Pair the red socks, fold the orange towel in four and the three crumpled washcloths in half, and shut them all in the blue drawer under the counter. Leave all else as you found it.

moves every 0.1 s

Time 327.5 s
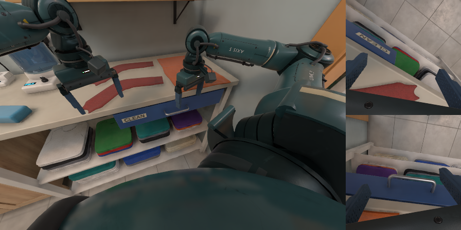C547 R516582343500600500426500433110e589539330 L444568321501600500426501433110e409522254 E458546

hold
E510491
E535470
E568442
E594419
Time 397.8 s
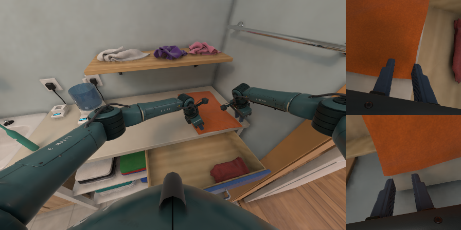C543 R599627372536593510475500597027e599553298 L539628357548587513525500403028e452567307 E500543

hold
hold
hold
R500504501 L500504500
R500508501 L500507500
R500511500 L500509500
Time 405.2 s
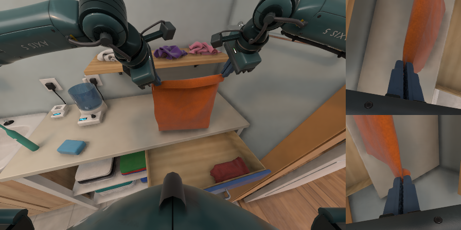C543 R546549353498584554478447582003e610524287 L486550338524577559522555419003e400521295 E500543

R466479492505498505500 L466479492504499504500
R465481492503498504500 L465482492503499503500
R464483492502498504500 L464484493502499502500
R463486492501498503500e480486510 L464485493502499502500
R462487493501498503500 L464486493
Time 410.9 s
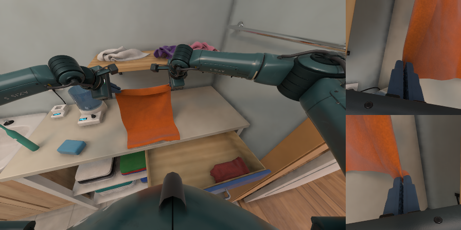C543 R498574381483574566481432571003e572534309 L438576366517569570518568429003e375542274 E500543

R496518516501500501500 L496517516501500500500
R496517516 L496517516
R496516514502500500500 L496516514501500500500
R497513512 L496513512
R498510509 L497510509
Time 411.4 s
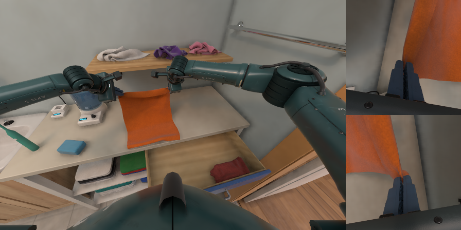C543 R496583389483572567482431570003e567540311 L436584373517568571518569430003e377545277 E500543

R498506507 L499506506501500500500
L499503503
hold
L500500500
hold
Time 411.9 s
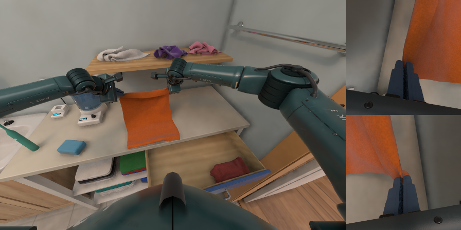C543 R495585391483572567482431570003e566541311 L436586375517568572518569430003e378546278 E500543

hold
hold
hold
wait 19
R500496501 L500496500
R500491501 L500491501
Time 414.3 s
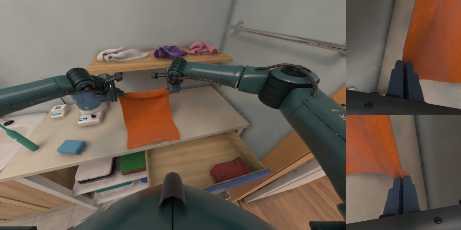C543 R495584391483572567482431570003e566541311 L436585375517568572518569430003e378546278 E500543

R500485501 L500485501
R500482501 L499482501e501490500
R500481501 L499480501
R500481501 L499481501
R500481501 L500481501
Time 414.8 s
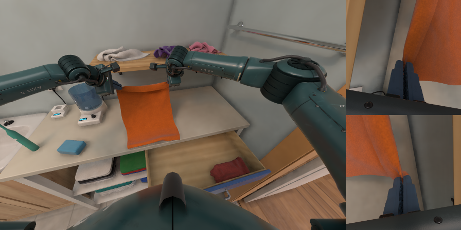C543 R495575391483572567482431570003e565537311 L435576376517568572518569430003e378542278 E500543

R500480502501500501500 L500481501501500501500
R500481502 L500481501
R500481502 L500481501
R499482501 L500483501
R500486501 L500485501
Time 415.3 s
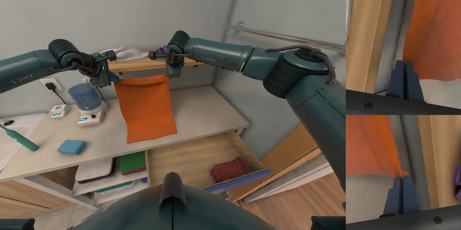C543 R495565392482572567482430569003e564532310 L435566376516567572518570431003e379539279 E500543

R500490501 L500489501
R500492501 L500492500500499500500
L499496500
R500498500
hold
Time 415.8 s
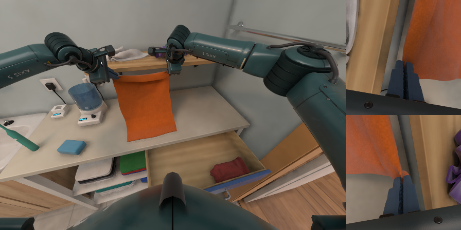C543 R495562392482572567482430569003e564531310 L435564376516568572518570431003e379538279 E500543

R500500500
L500500500
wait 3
R499506500 L500506500
R499513500 L499513500
R498521500 L498520500
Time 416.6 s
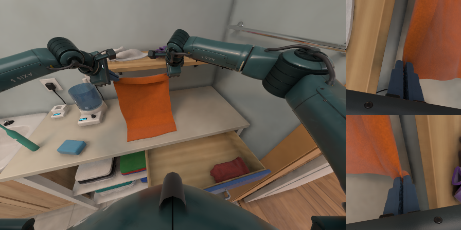C543 R495566392482572567482430569003e564532310 L435567376516567572518570431003e379539279 E500543

R497525501 L497525500
R496527501500500499500 L497527501500501499500
R496527502 L497528501
R496527504 L496527502
R496526505 L496526503e500507500
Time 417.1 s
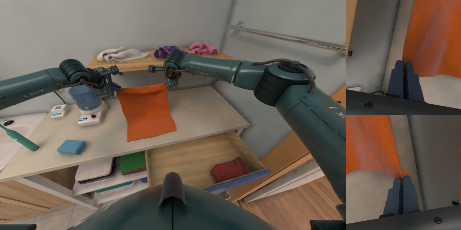C543 R493580394483572567482431570003e562538311 L433581377517567572518569430003e378544278 E500543

R496526505 L496526504e501505501
R496526505 L497527504
R498527503499499500500 L498527503
R499527501498500500500 L499527500499500500500
R501527497498500500500 L500527496497500500500
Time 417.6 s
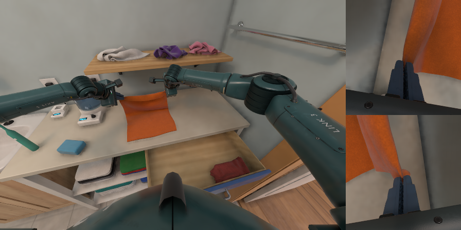C543 R492594395483573566482432571003e558546312 L432595378517568571518569430003e378548278 E500543

R501527493497500499500 L502527493496500499500
R503526490495500498500 L503526490495500499500
R503526488494500498500 L504526487494500499500
R504523485492500498500 L505523483492500498500
R505522482490500498500 L505522480490500497500
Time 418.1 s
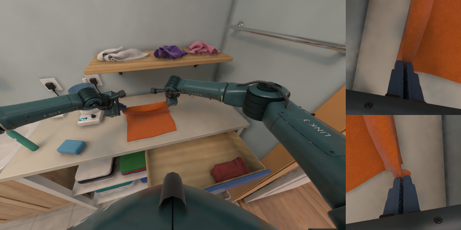C543 R493607389485580558479441578003e559551311 L434608371519575563520560422003e379552278 E500543

R505520480490500498500 L505519478490500497500
R505519479490500497500 L506519477490500497500
R506518478489500497500 L506519476489500497500e500499500
R506519478488500497500 L505519477488500497500
R506519478488500497500 L506518477488500497500
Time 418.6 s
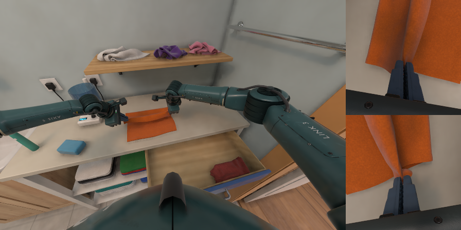C543 R496617378489591541477458588003e560554311 L437618359523585547523542412003e378552277 E500543

R506518477488500497500 L506519477488500497500
R505516479488500497500 L506517479488500497500
R505514482490500497500 L505513482490500498500
R503510486493500498500 L504510487493500498500
R503507490495500498500 L502507490495500499500
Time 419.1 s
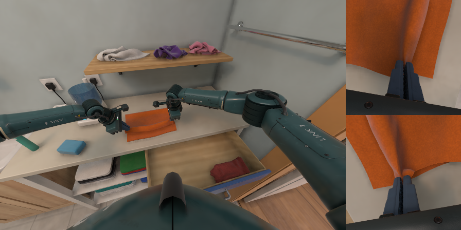C543 R499624369493597525475474593003e560557311 L440626350527591533525526407003e378554277 E500543

R502503495497500499500 L501504495497500499500
R500501498
hold
R500500500
hold
L500500499
R501501498499500500500 L501501497499500500500
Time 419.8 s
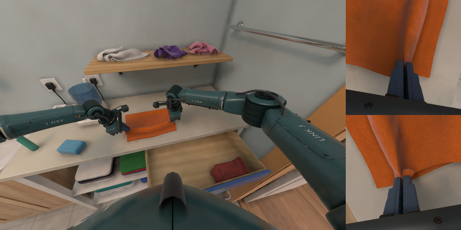C543 R499625368494597524475476594003e560557311 L440626349528591531525524406003e378554277 E500543

R502503495 L501502495
R502506493498500499500 L502505493498500500500
R502508493497501499500 L502508492497500499500
R500509497496501499500 L501510496496500499500
R499510502496500499500 L499510502496500499500
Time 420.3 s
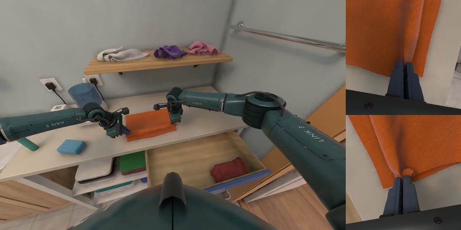C543 R500628365495598520476480595003e560558311 L440629347528592527525521405003e378555277 E500543

R498510506 L499510506
R498509508498500500500 L498509507497500499500
R498507507498500500500 L498507507
R499506506 L498505507498500500500
R499505505 L499505505
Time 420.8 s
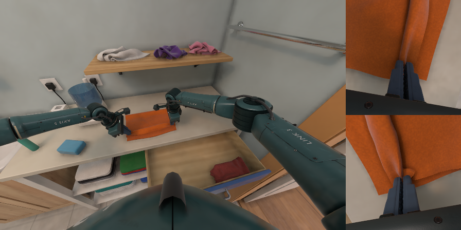C543 R499632368496599515475484596003e554561310 L440633350529593523525516405003e381557280 E500543

R499503504500500499500 L499504504
R500502502
hold
R501502501
hold
R500502501500500500537 L500501500500500500537
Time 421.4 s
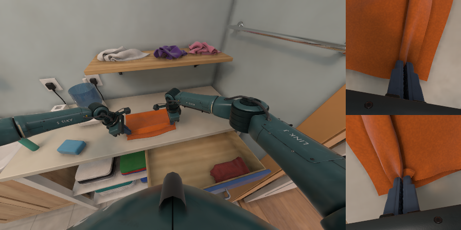C543 R498633370496599515475484596003e552562310 L439634351529593523525516404003e381558281 E500543

R501501499 L500501499
R501501497 L500500497
R502500495 L501500495
R502500494 L502500494
R502500493 L502500492
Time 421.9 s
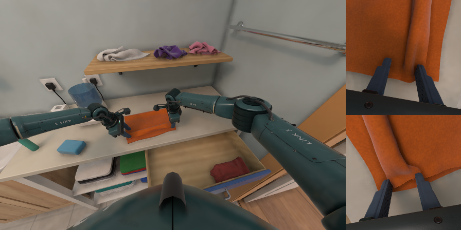C543 R499632368496599515475484596040e554561310 L440633349529593523525516405040e381557280 E500543

R502500492 L502501491
R503499492 L502501491
R502499492499500500500 L502500492
R502497493 L502498493
R502494494 L502495493
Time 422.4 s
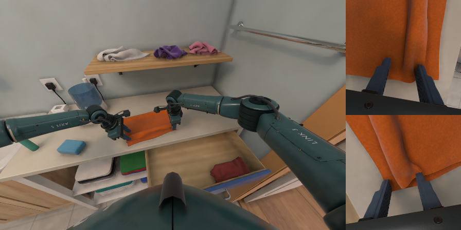C543 R500632364496599515475485596040e559561310 L441633345529593523525516404040e379557278 E500543

R503487495 L500487493
R506480495 L498479493
R510471495 L494470492
R513465496e519477501 L491465490e489482485
R514468497 L490468490e489484484
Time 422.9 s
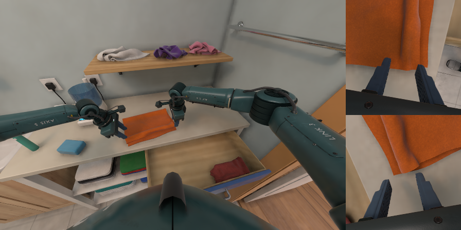C543 R504620361496599515475484596040e566553311 L439621341529593523525516405040e375552272 E500543

R512475497 L491475492
R508487498 L494486495
R503495500
hold
R499500500
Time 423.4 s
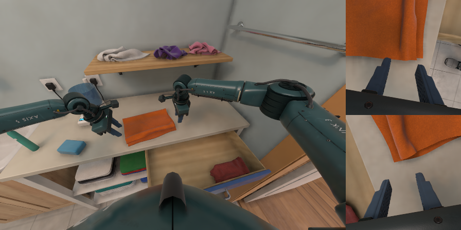C543 R507613360496599515475485596040e570549310 L436614338529593523525516404040e373549269 E500543

L501500501500500500512
L506500504499499500500
L512501508
L519501512498498499500
L524502514497497499500
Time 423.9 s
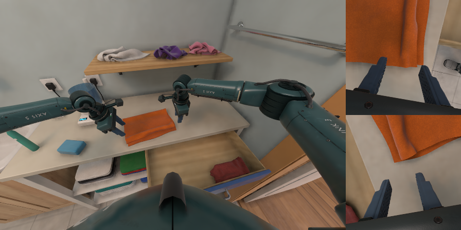C543 R507613360496599515475485596040e570549310 L441615341529593522527514405052e376550274 E500543

L526503516496497499500
L526504516496497499500
L527505516497496498500
L527507515497496498500
L526508514496496499500
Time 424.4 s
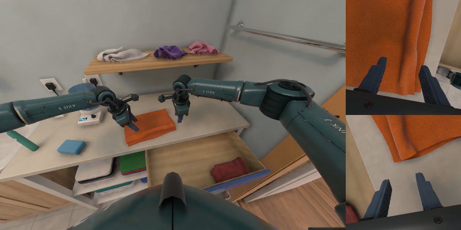C543 R507613360496599515475485596040e570549310 L455617349531594517533507406052e386552287 E500543

L526509513496496499500
L526512512496496498500
L524515511497497498500
L521519510498498499500e521508514
L517523508e518508511
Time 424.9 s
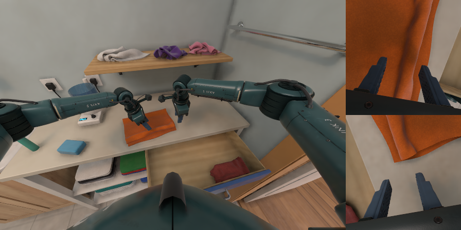C543 R507613360496599515475485596040e570549310 L467624356532594513538499408052e398556297 E500543

L513523505
L509521503
L506516502
L504512502
L502507501
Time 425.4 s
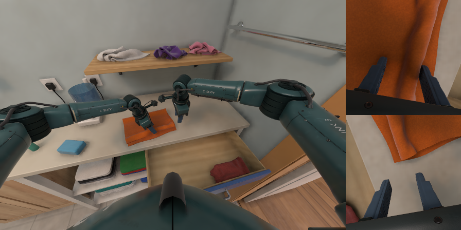C543 R507613360496599515475485596040e570549310 L472634357532594513538499408052e404561299 E500543

hold
hold
L500499498500500500494
L500498497
L501498496500500501494
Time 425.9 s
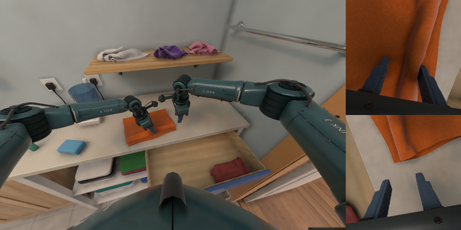C543 R507613360496599515475485596040e570549310 L472634357532594513539500408046e403561299 E500543

L501499496
L502499495500500500494
L501500496
L500500497500500500494
hold
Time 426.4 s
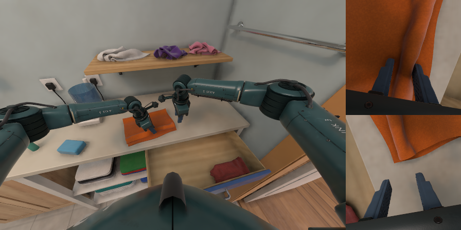C543 R507613360496599515475485596040e570549310 L473634355531594513539500408029e402560299 E500543

L500500499500500500494
hold
L501500500500500500494
hold
L500500500500500500494
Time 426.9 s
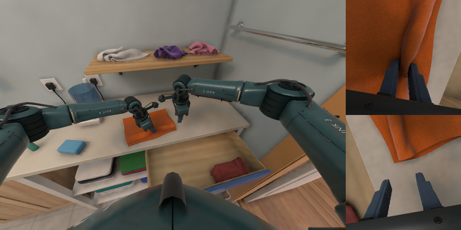C543 R507613360496599515475485596040e570549310 L473634355531594513539500408017e402560299 E500543

hold
L500500500500500500497
hold
L500500500500500500497
hold
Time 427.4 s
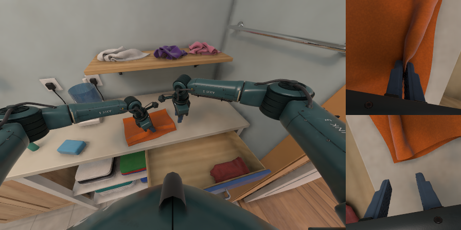C543 R507613360496599515475485596040e570549310 L473634355531594513539500408005e402560299 E500543

L500498500498500499500
L500493499496500498500
L501488498492500496500
L501484498489500495504
L501483498487501494500
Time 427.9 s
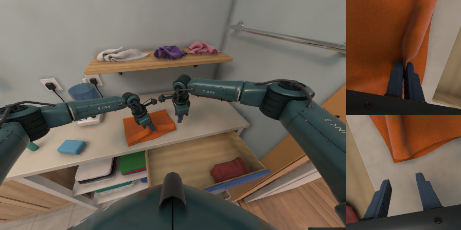C543 R507613360496599515475485596040e570549310 L473629354536593504539489408005e403560299 E500543

L500483498486500494500
L500485498487500494500
L501488499489500495500
L501492499491500496500
L501494499493500497500
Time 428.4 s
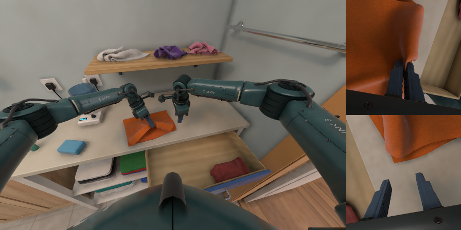C543 R507613360496599515475485596040e570549310 L473622354544588485536467413005e406560301 E500543

L500497499495500498500
hold
L500500500
hold
hold
L500500501500501501540
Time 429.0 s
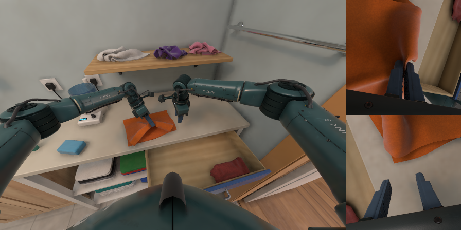C543 R507613360496599515475485596040e570549310 L473622353546587481536462415005e408560302 E500543

L499500502500501501540
L499500503500500501539
hold
L500498501
L499496500
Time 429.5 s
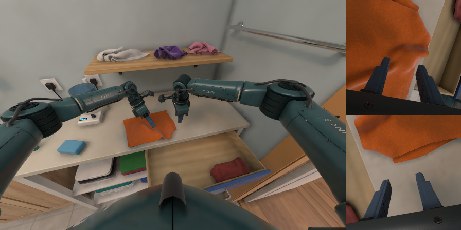C543 R507613360496599515475485596040e570549310 L473621354545587481536463414047e409560302 E500543

L496489498
L491483496
L484481494
L481483493
L486490495
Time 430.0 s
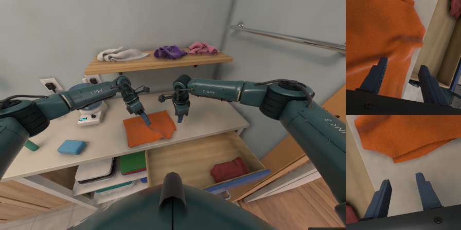C543 R507613360496599515475485596040e570549310 L467614352545587481536463414050e402556300 E500543

L495496498
hold
hold
R499500499500500500493 L496500500502504501495
R499500498499500501500 L493500499505507502500
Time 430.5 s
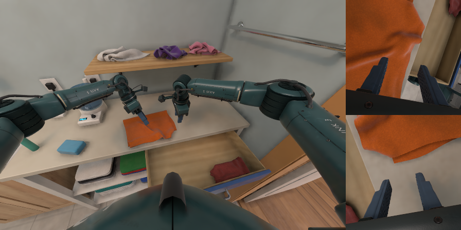C543 R507613360496599515475485596036e570549310 L466613351544588481534464413045e401556299 E500543

R498500496498500501493 L489501498507511504500
R497501495498500501493 L487501498509513504500
R496501495498500501495 L486501498510515505500
R496502495 L485501499511515505500
R496502495498500501500 L485501499510515505500
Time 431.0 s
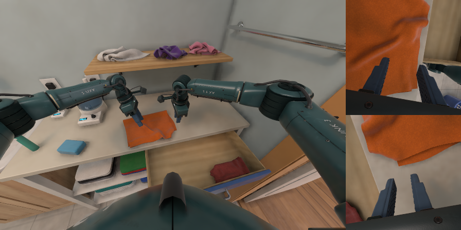C543 R506614358494599512475487596024e570550310 L459613351533593487515481403045e397553297 E500543

R496502495498500501500 L485501499510514505500
R496502495498500502500 L486501499510515505500
R496502494 L487501499510515504500
R497503495498500501500 L487501500510515504500
R497503495498500501500 L486501500510515505500e489493491
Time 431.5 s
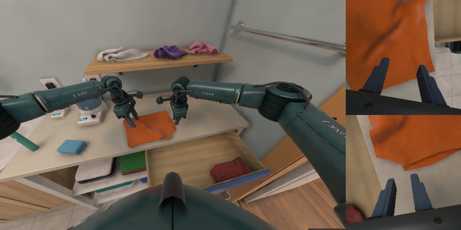C543 R504615355492599509475490596024e570551310 L452614350523597497489500401045e392552293 E500543

R496503495498499501500 L487501500510514505500
R496503495498499501500 L487500500510514505500
R495503495498500501500 L488501500510515505500
R495503495498500501500 L487501500510515505500
R495503494498500501500 L487501500508514507500
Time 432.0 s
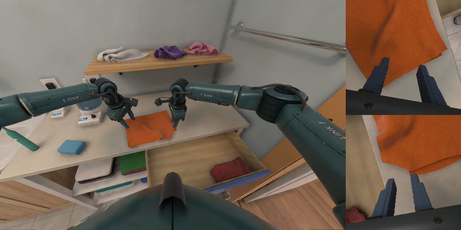C543 R501617352490599505475493597024e569553310 L445614350515598511462516409045e387550288 E500543

R496504495498500501500 L487500500507514508500
R496504495498500502500 L488501500506514510500
R495505495 L487501500506514510500
R495505494499500501500 L487502500506514510500
R495506494498500501500 L488502500506514510500
